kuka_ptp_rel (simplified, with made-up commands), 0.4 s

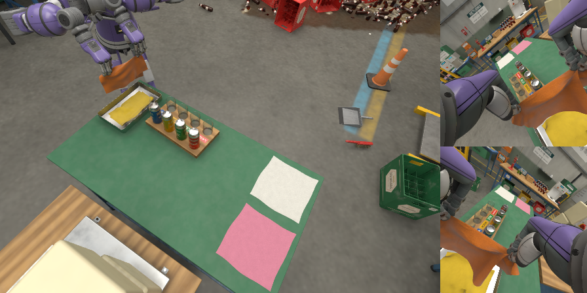R joints 133 46 -88 96 -93 71 -150, 568 -138 317, 1 0 -100, 92 40 0, 0, tips 12 36 123, 21 43 123, 4 46 124, -13 47 122. L joints 137 17 -89 100 76 -104 101, 503 3 318, 1 0 -100, -92 -40 -1, 0, tips 18 -36 123, 17 -48 125, 5 -43 124, -13 -47 122. Torso joints 445. Base. Camera 1490 -116 1035, -45 29 -85, 45 89 6

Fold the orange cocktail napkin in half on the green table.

R: PTP_REL {A1 0.07, A2 0.00, A3 0.01, A4 0.17, A5 -0.04, A6 0.06, A7 0.16}
L: PTP_REL {A1 0.04, A2 0.13, A3 0.05, A4 0.22, A5 0.04, A6 -0.05, A7 0.10}
SET_base({forward -2.9, left -45.6, turn_left 3.65})
